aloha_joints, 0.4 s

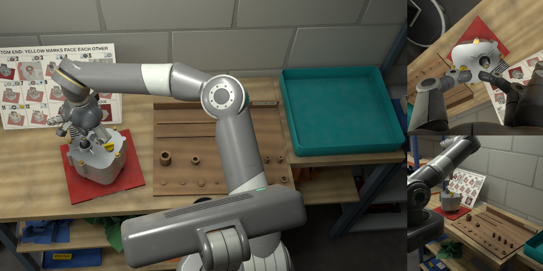R joints 4 61 71 80 -85 94 -6, 582 364 239, 0 1 -100, 70 71 0, 12, tips 0 -19 157, 30 125 157, 0 17 160, -30 124 157. Torso joints 866. Base. Camera -229 240 1441, 52 -15 -84, -21 -98 4
[0.074, 1.058, 1.247, 1.404, -1.488, 1.640, -0.100, 0.08, 0.000, -0.019, 0.157, 0.030, 0.125, 0.157, 0.000, 0.017, 0.160, -0.030, 0.124, 0.157, 0.866, 0.000, 0.000, 0.000]

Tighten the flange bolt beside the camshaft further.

[0.137, 1.074, 1.200, 1.332, -1.480, 1.643, 0.322, 0.08, 0.000, -0.019, 0.157, 0.030, 0.125, 0.156, 0.000, 0.017, 0.161, -0.030, 0.124, 0.158, 0.866, 0.000, 0.000, 0.000]
